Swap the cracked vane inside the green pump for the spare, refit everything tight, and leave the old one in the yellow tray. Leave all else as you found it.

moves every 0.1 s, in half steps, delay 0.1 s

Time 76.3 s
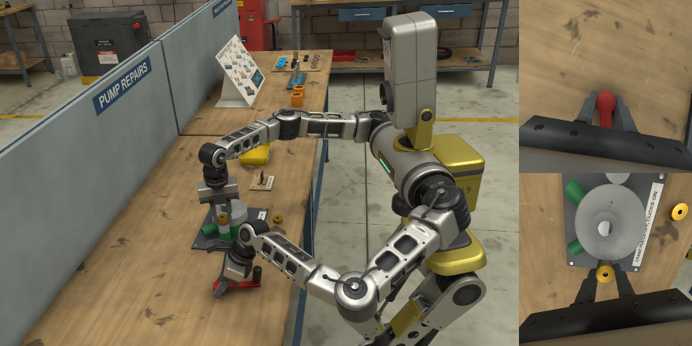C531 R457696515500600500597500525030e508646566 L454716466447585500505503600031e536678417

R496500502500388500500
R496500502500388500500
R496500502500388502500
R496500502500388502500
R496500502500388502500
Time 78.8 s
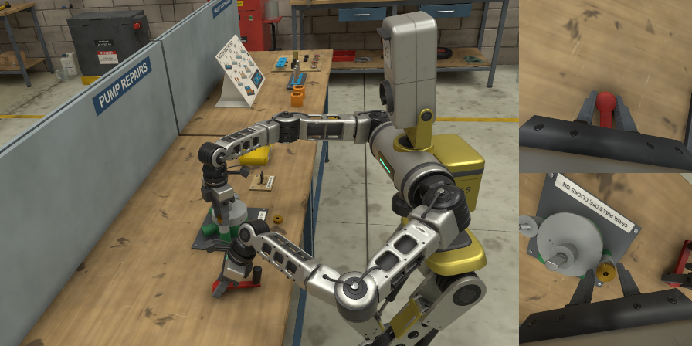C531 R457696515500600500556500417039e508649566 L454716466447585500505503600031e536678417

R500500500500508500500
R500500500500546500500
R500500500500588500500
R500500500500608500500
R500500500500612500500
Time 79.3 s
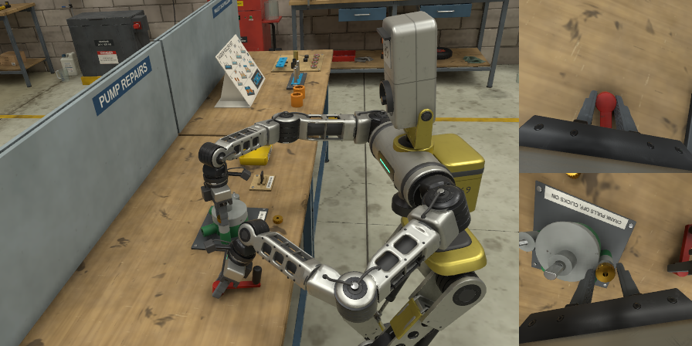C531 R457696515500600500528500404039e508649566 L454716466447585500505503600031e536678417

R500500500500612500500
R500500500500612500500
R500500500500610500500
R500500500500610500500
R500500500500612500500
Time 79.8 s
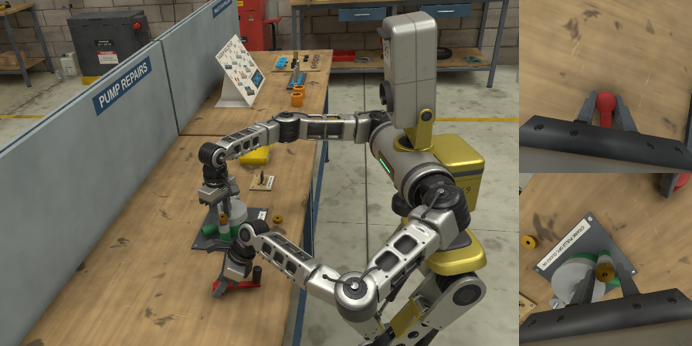C531 R457696515500600500431500427039e508648566 L454716466447585500505503600031e536678417

R500500500500612500500
R500500500500612500500
R500500500498612500500
R500498500498612500500
R500498500500612500500
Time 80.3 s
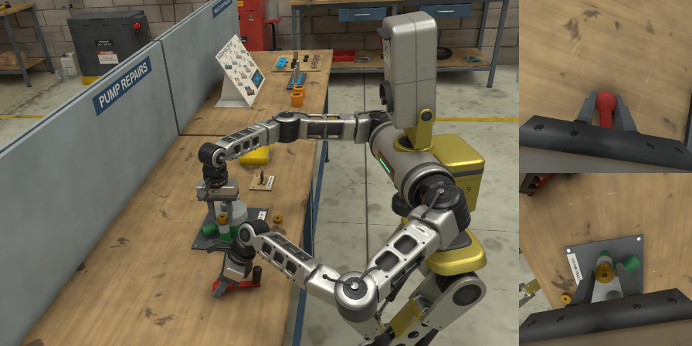C531 R457696515500600500403500522039e508648566 L454716466447585500505503600031e536678417

R500500500502612500500
R500500500500612500500e500490498
R500500500500612500500
R500500500500610500500
R500500500500610500500
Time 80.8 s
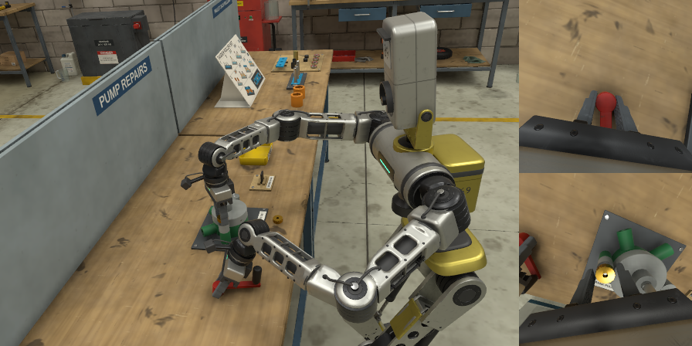C531 R457696515500600500470500596039e508647566 L454716466447585500505503600031e536678417

R500500500500612500500
R500500500500612500500
R500500500500612500500
R500500500500612500500
R500500500500612500500
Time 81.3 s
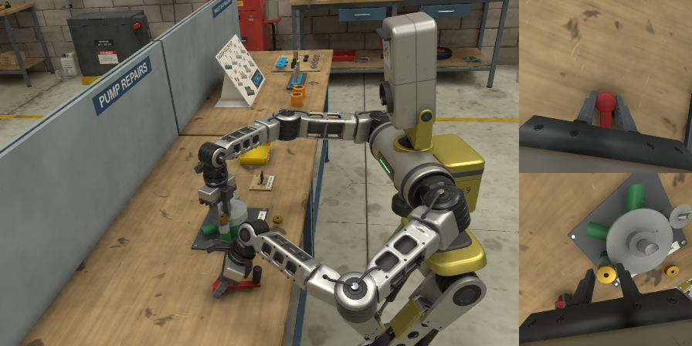C531 R457696515500600500567500574039e508646566 L454716466447585500505503600031e536678417

R500500500500612500500
R500500500500612500500
R500500500500610500500
R500500500500604500500
R500500500500566500500
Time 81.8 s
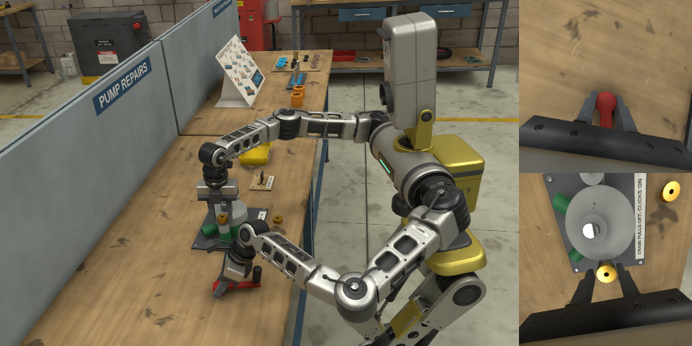C531 R457696515500600500596500471039e508645566 L454716466447585500505503600031e536678417

R500500500500524500500
hold
R500500500500500500461
hold
R498500502
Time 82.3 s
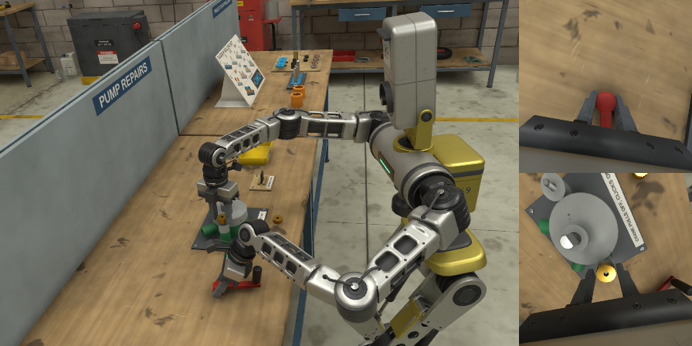C531 R457696515500600500588500452031e508645566 L454716466447585500505503600031e536678417

hold
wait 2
R498500502500456500500
R498498502500412500500
R498496502500394500500
R498496502500394500500
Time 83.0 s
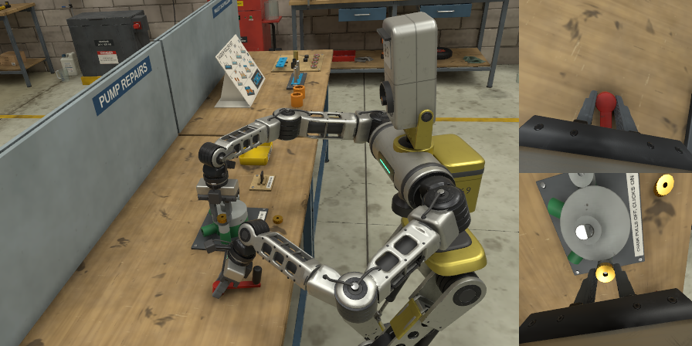C531 R457696515500600500600500501031e508646566 L454716465447585500505503600031e536678417

R498494502500394500500
R498492502500394500500
R498492502500392500500
R496492502500392500500
R496492502500394502500
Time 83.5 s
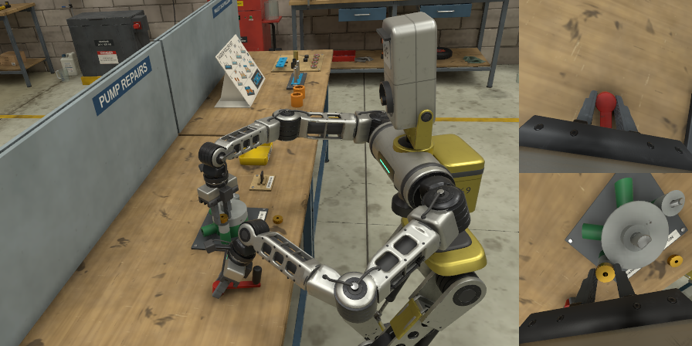C531 R457696515501600500555499584031e508646566 L454716466447585500505503600031e536678417

R496492502500394502500
R496492502500392502500
R496492500498392502500
R496492500498394502500
R496492500498394502500
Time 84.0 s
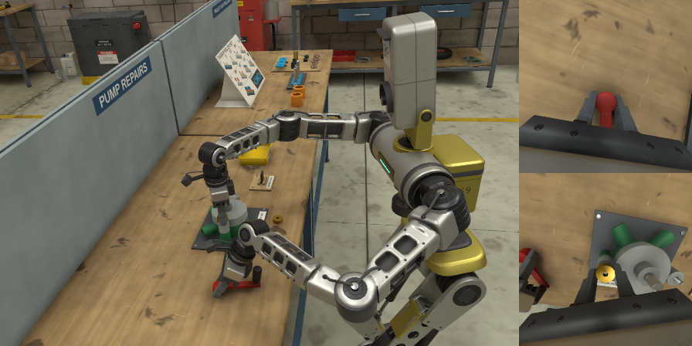C531 R457696515501600500470500595030e508647566 L454716466447585500505503600031e536678417

R496492500498392502500
R496492500498392502500
R496492500498394502500
R498492500498394502500
R498492500498392500500
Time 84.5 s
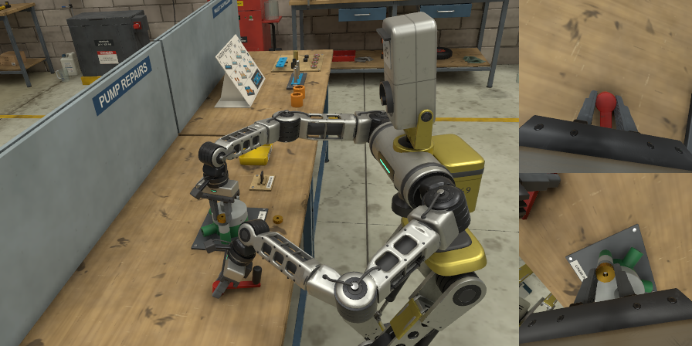C531 R457696515500600500402500519030e508648566 L454716466447585500505503600031e536678417

R498492500500392500500
R498492500500394502500
R498492500500394502500
R498492500500394500500
R498492500500394500500
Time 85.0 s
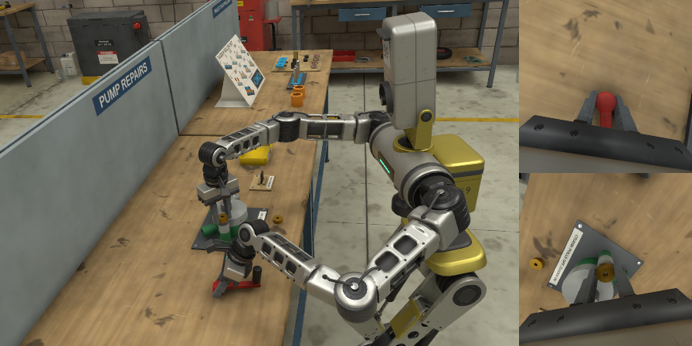C531 R457695515500600500430500428030e508648566 L454716466447585500505503600031e536678417

R498496500500394500500
R500500500500400500500
R500500500500438500500
R500500500500478500500
hold
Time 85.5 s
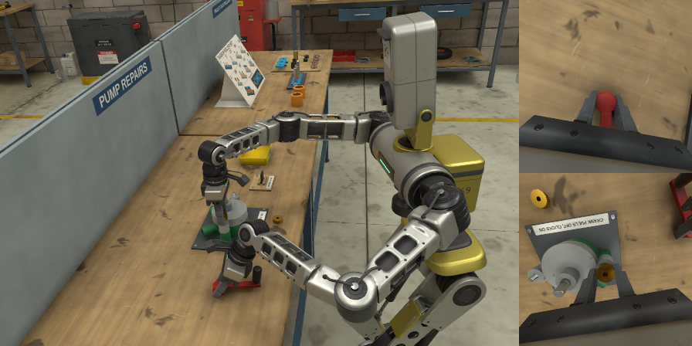C531 R457695515500600500490500401030e508648566 L454716466447585500505503600031e536678417

hold
R500488500
R502474500500502500500
R510470501500510500500
R520476501500518500500
R532484502500526500500
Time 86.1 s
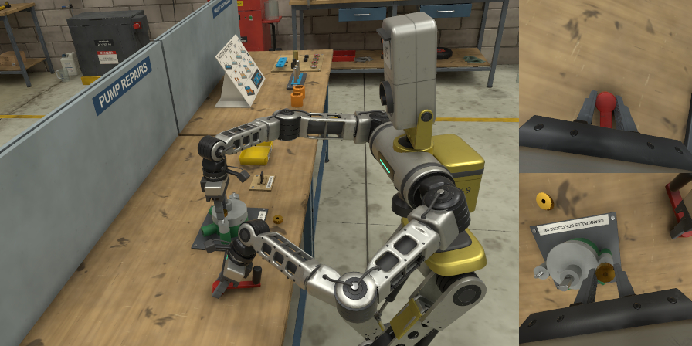C531 R458691515500600500487500401030e508646566 L454716466447585500505503600031e536678417

R544494503500532500500
R556504504500536500500
R566510505498538498500
R570514505498538498500
R568516505500538498500e505498538
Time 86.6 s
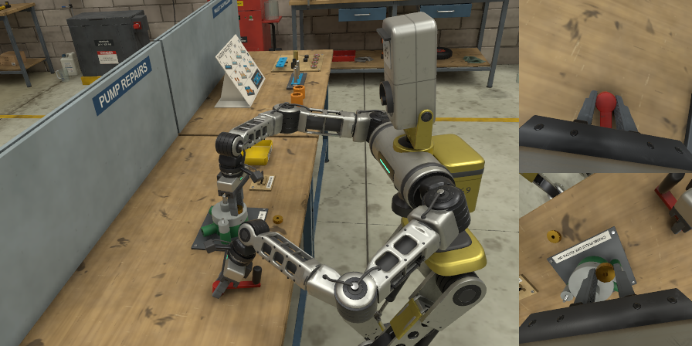C531 R472690516500600500455500411030e509646579 L454716466447585500505503600031e536678417

R564520503500538500500
R558524502500538500500
R550534504500538498500
R542540503500538498500
R532546502500538498500
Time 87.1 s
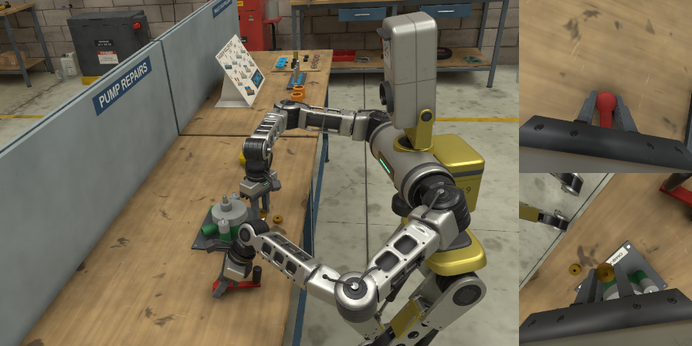C531 R488697517500600500427500432030e510648586 L454716466447585500505503600031e536678417

R526548502500538500500
R518550501500534500500
R510548501500530500500
R504540500500524500500
R502534500500518500500
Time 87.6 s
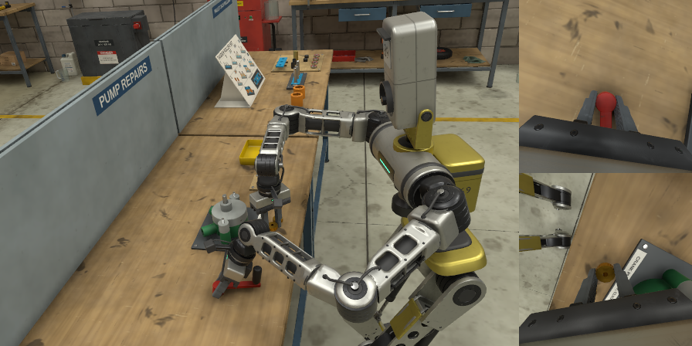C531 R493709518500600500410500456030e510653588 L454716466447585500505503600031e536678417

R502528500500510500500
R500526500
R500514500
R500504500
hold
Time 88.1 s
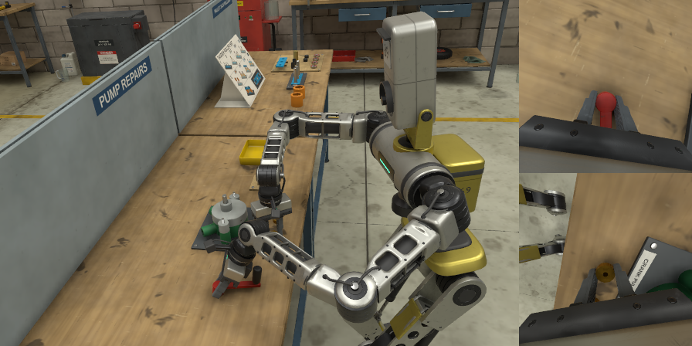C531 R493716518500600500407500464030e510656588 L454716466447585500505503600031e536678417

hold
R500500500500500500516
hold
hold
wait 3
R500484500500502500500
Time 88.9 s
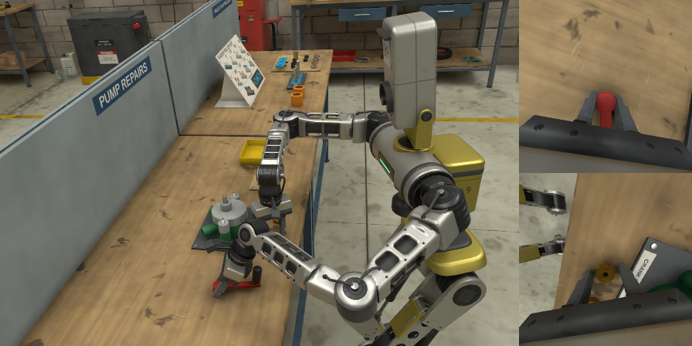C531 R493716518500600500407500464046e510656588 L454716466447585500505503600031e536678417

R500468500500504500500
R500466500498512502500
R498470498496524504500
R496468500494530504500
R496466500494534504503
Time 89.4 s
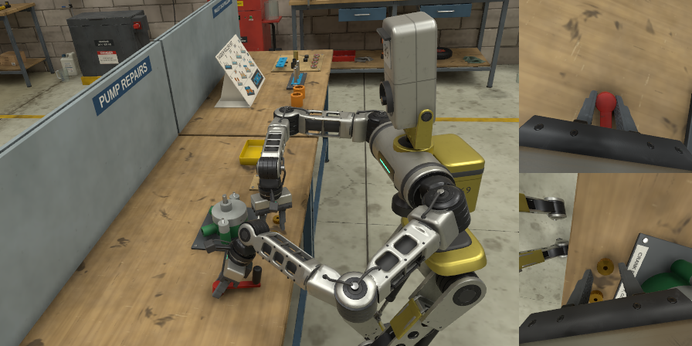C531 R493709517498600498403498476046e510652589 L454716466447585500505503600031e536678417

R496466502494536504500
R494468502494536504500
R492470501494536504500
R492472501494534504500
R492472503494534504500
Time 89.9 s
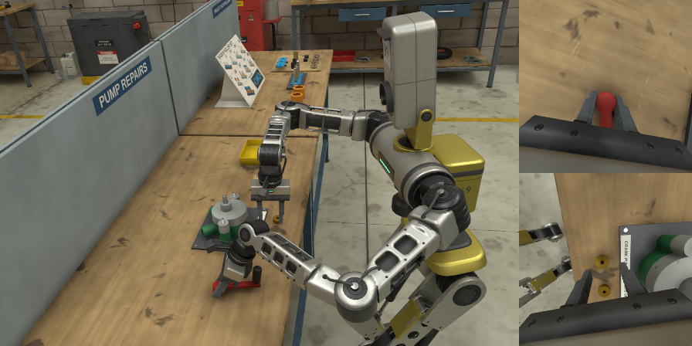C531 R492700518493600493401494509049e512649592 L454716466447585500505503600031e536678417

R490472505494536504500
R488474505494536504500
R486476505494536504500
R483474507494534504500e507482513
R479472511494534506503
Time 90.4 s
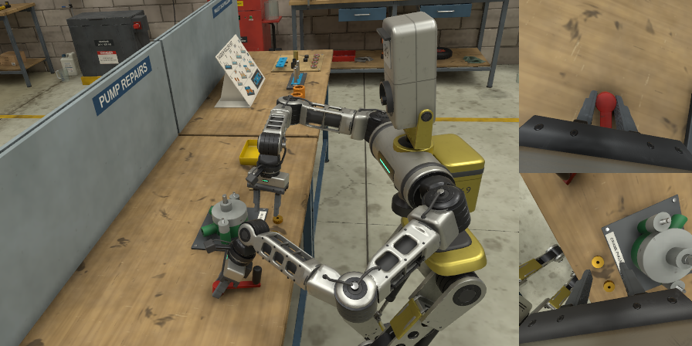C531 R489694519488599491408492539049e513646594 L454716466447585500505503600031e536678417

R477474512494536504500
R475478512494536504500
R473482514494536504500
R469484516494536506500
R467486518494534506500
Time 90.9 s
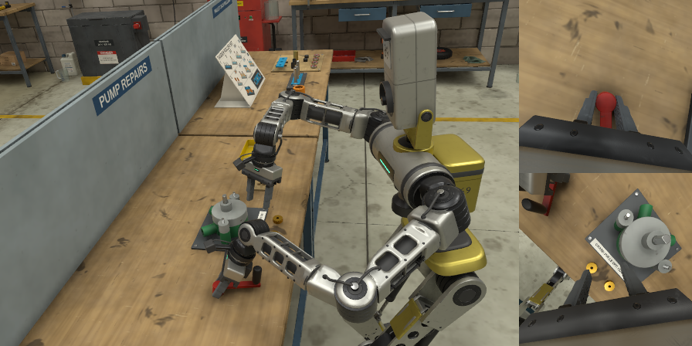C531 R482687523480597490429492570052e514642597 L454716466447585500505503600031e536678417

R467488518494534504500
R466490520494536504500
R466492520494536504500
R466492520494534504500
R464492519494534504503
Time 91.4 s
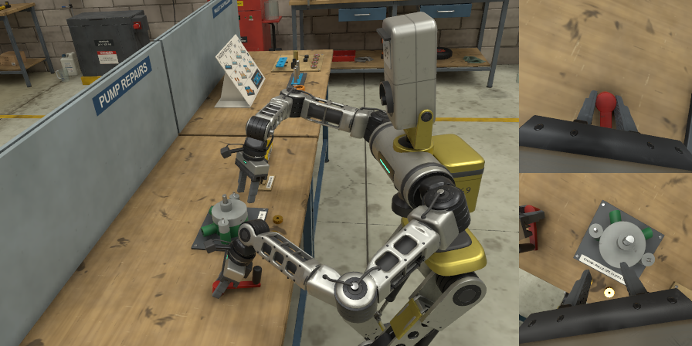C531 R473684528473596492456495590052e515642598 L454716466447585500505503600031e536678417

R467492518494534504500
R469492518494532504500
R473494516496528504500
R479496513498522504500
R485496507498514502500
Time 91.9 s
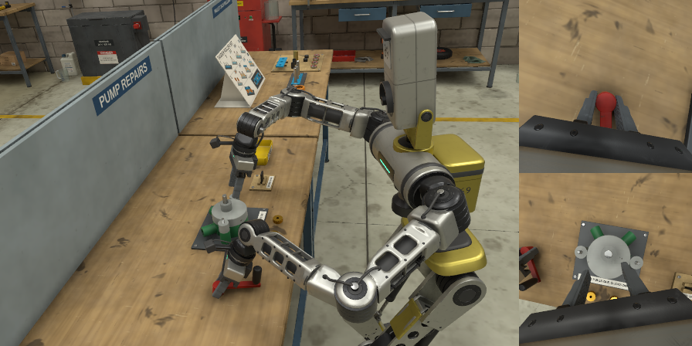C531 R465682532469595495482499598055e515641598 L454716466447585500505503600031e536678417

R492496505498510502500
R496498502
hold
hold
hold
R496514500500500500497
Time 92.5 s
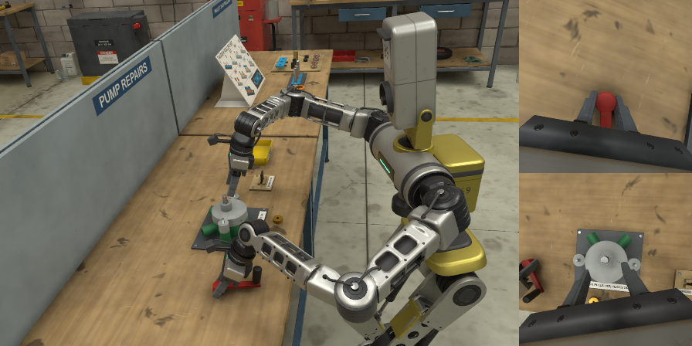C531 R463681533467594497490500599055e515641598 L454716466447585500505503600031e536678417

R490528499
R486538499
R486542497
R486544497
R486542499
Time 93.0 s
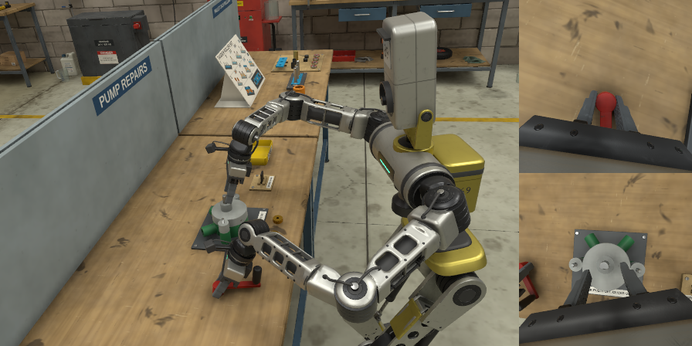C531 R460689533467594497490500599052e514645597 L454716466447585500505503600031e536678417

R488534499e498508498
R492524499
R496512500
hold
hold
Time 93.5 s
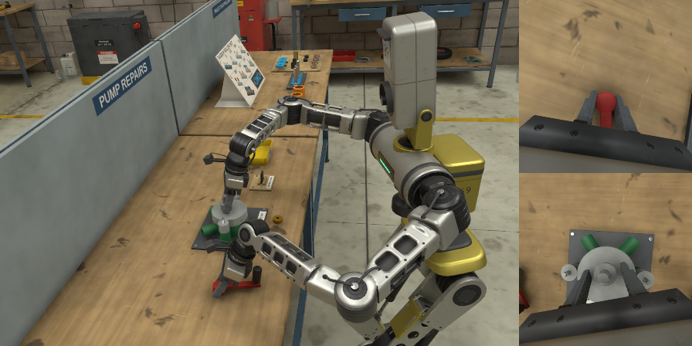C531 R457697533467594497490500599052e513648596 L454716466447585500505503600031e536678417

R500500500500500500460
R500500500500500500460
R500500500500500500460
R500500500500500500490
R500500500500500500490
R500500500500500500490
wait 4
R500482500
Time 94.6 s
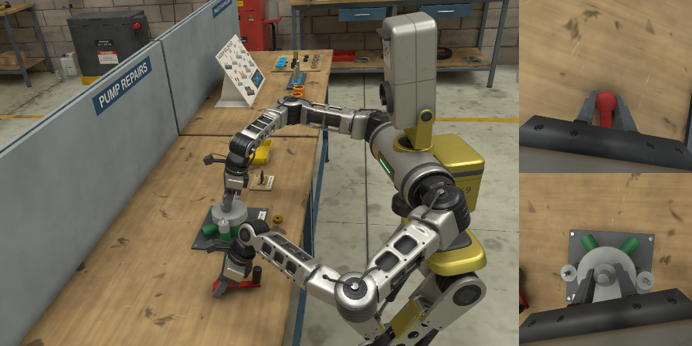C531 R457697533467594497490500599035e513648596 L454716466447585500505503600031e536678417

R500462500
R498444498
R500440500
R500438500
R502440500
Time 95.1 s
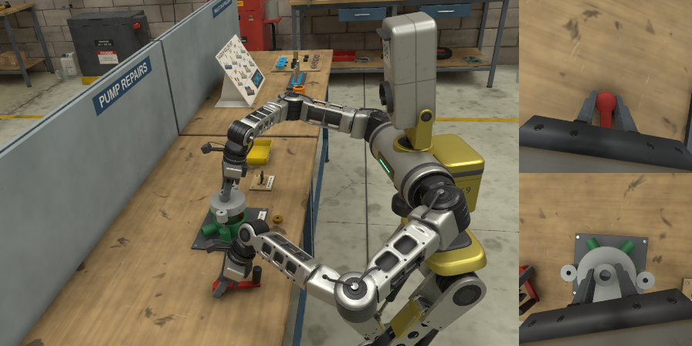C531 R457684533467594497490500599035e514642595 L454716466447585500505503600031e536678417

R500442502
R499444508
R495456536
R489474567
R485494589
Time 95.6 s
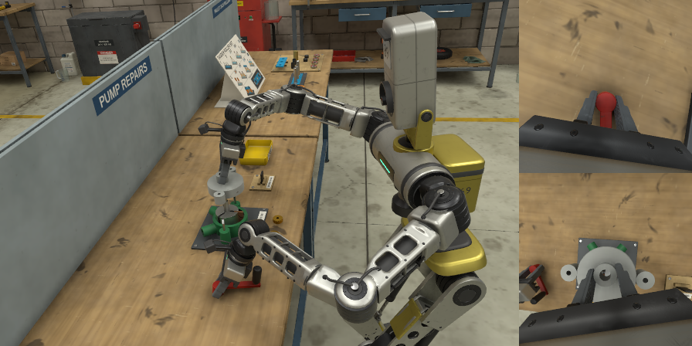C531 R456672541467594497490500599035e516638599 L454716466447585500505503600031e536678417

R485506597
R485514599
R485514601
R485518599
R485524597
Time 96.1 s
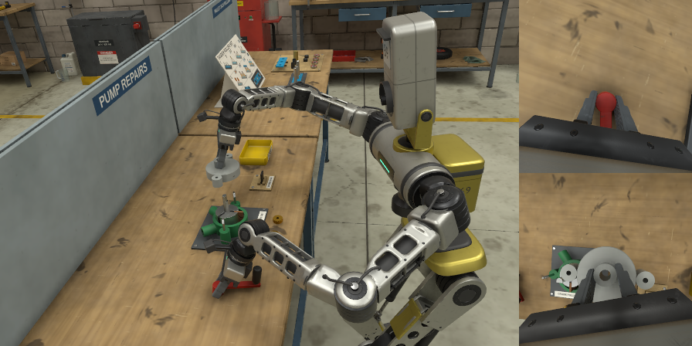C531 R453675565467594496490500599035e522642611 L454716466447585500505503600031e536678417

R485538591e529520540
R488552585e527522536
R491568570e524526530
R492576556
R495578536
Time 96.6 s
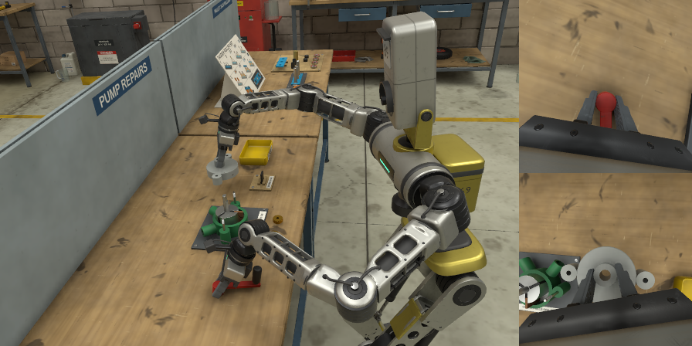C531 R449690587467594496490500599035e530648622 L454716466447585500505503600031e536678417

R499572520
R501558508
R500542502
R500530500
R500522500
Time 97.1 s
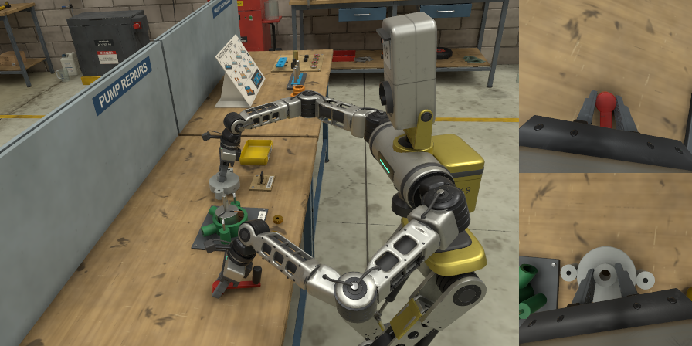C531 R448708591467594497490500599035e532655624 L454716466447585500505503600031e536678417

R502512500
hold
hold
R500498498500500500520
hold
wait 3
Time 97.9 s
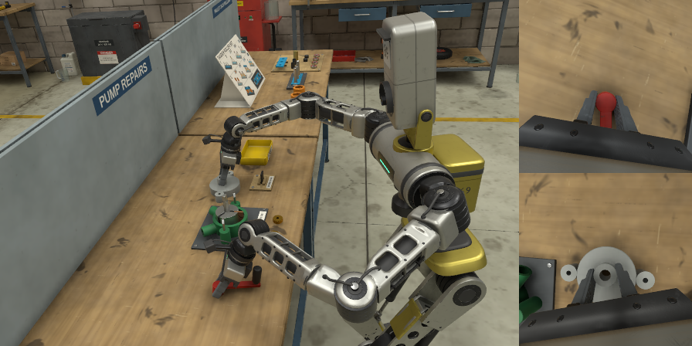C531 R449709591467594497490500599035e532656624 L454716466447585500505503600031e536678417

hold
hold
hold
hold
R500484502
R500462500500500500497
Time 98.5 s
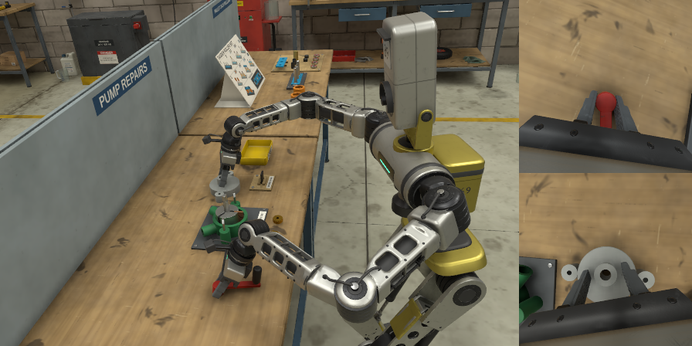C531 R449709591467594497490500599055e532656624 L454716466447585500505503600031e536678417

R502442494500504500500
R507432484500506498495
R515430461500508498500
R523436435500512498495e483468481
R528452416500514498500e476470472
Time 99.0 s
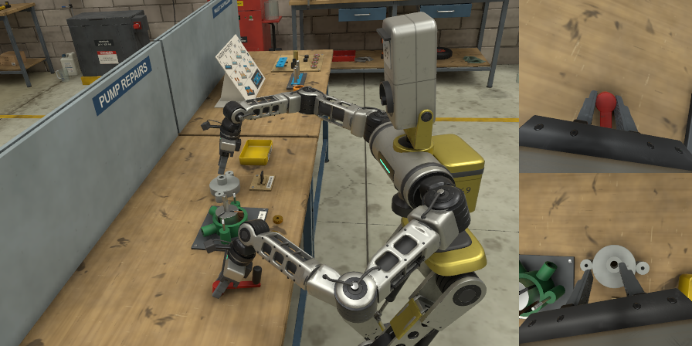C531 R452691583468595499496500600042e530649622 L454716466447585500505503600031e536678417

R533470406500516498495e474476468
R535484404500514498500
R535490402500512498496
R535494402500512498500
R535498402500512498496
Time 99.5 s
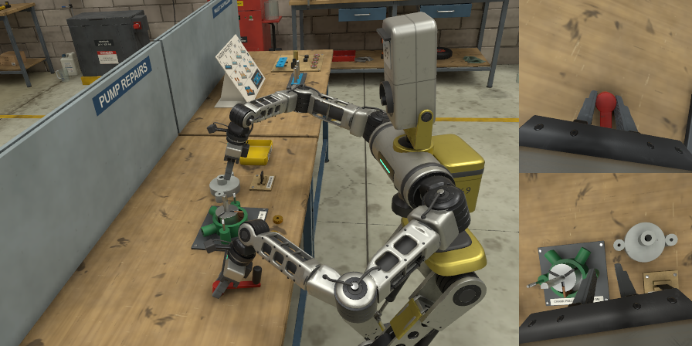C531 R461686557469595503509500600033e522644611 L454716466447585500505503600031e536678417

R533498404498510498500
R533498410498510498500
R528498422500510498500
R523498437500508498497
R515498455
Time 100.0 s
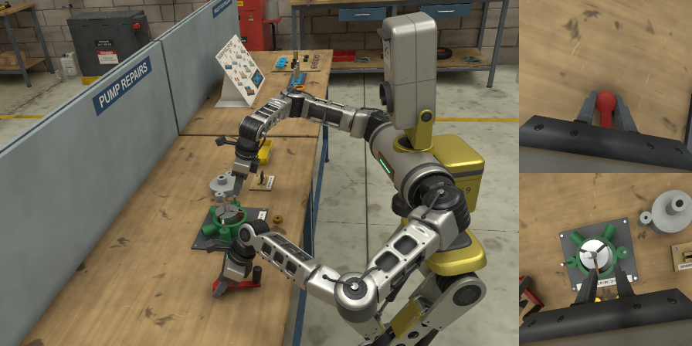C531 R469685535471596506518500598026e514642597 L454716466447585500505503600031e536678417

R510500471500502500500
R505500486
R502500496
R500500500
hold
R500504500
